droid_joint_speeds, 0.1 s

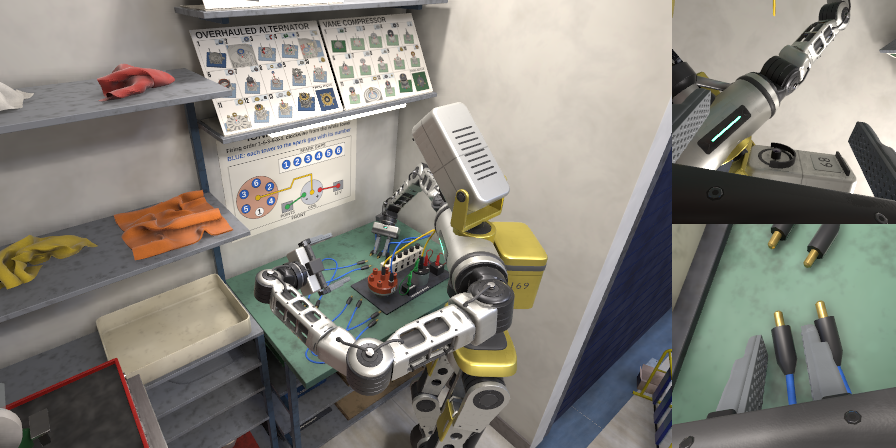R joints 51 84 -119 53 -1 68 -146, 229 -560 18, 25 59 -77, 92 -39 0, 28. L joints 82 33 -76 77 -16 92 -130, 388 37 412, -69 -71 -13, 41 -53 74, 110. Torso joints 478. Base. Camera 342 911 1043, 4 -86 -52, -100 -5 -1

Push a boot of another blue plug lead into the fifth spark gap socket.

[0.00, 0.00, 0.00, 0.00, 0.00, 0.00, 0.00, 1.00, 0.00, 0.00, 0.00, 0.00, 0.00, 0.00, 0.00, 0.00, 0.000, 0.000, 0.000, 0.00]
